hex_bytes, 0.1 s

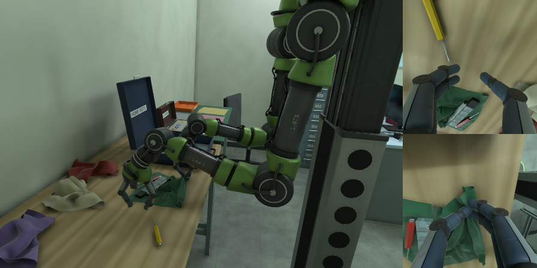R -46 508 978, 14 99 -4, 98 -14 -17, 0, tips 0 -4 146, 12 4 148, -12 4 147. L -183 479 710, 0 100 3, -100 0 -1, 36, tips 0 27 145, 12 -26 146, -12 -26 147. Base. Camera 1356, 1 31 95, 100 -5 0

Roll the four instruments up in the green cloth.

800800800800800800FFF80080080080080080080080080075287D84281880588FB75800800800800800800800800800800800800
